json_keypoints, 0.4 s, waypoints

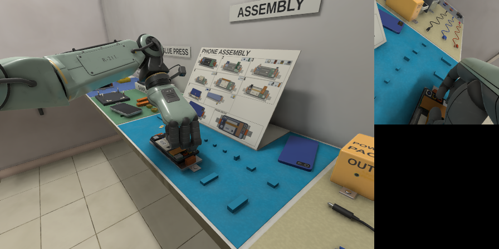R 499 146 35, 0 0 -100, 22 -98 0, 9, tips 22 36 128, 24 77 131, 8 52 89, -13 49 79. Camera 374 -263 301, 29 86 -43, 94 -34 -4
{"arm": {"points": [498.4, 145.7, 155.1, 495.4, 160.1, 35.2, 501.9, 131.6, 35.1], "thumb": [22.2, 36.1, 128.5], "index": [23.6, 76.6, 130.6], "middle": [8.3, 52.5, 89.4], "ring": [-13.4, 48.7, 79.2]}}

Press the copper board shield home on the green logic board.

{"arm": {"points": [488.0, 142.2, 154.9, 485.9, 152.7, 34.9, 490.6, 132.1, 34.9], "thumb": [22.3, 40.8, 128.5], "index": [24.7, 68.6, 130.7], "middle": [8.3, 52.5, 89.6], "ring": [-13.4, 48.8, 79.3]}}
